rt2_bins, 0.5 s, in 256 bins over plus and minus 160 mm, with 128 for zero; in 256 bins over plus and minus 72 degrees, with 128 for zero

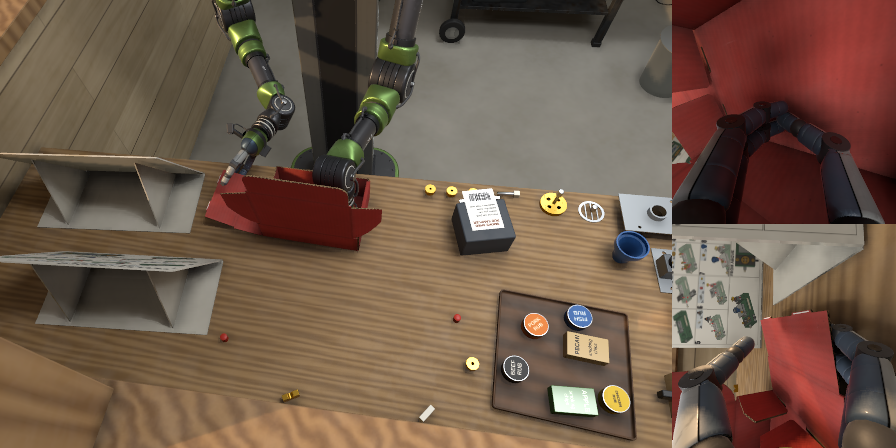R 442 -245 58, 72 -53 -45, -58 -9 -81, 66, tips 0 -42 146, 12 41 147, -12 42 147. L 540 -2 16, -13 -49 -86, 32 80 -50, 0, tips 0 1 143, 12 -4 145, -12 -4 146. Base. Camera 1144 141 1057, -50 -8 -86, -8 100 -4

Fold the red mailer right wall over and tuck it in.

0 133 147 169 112 127 136 123 128 128 128 128 128 128 128 127 128 128 128 128 128 128 128 255 128 130 129 128 127 129 128 127 129 128 128 128
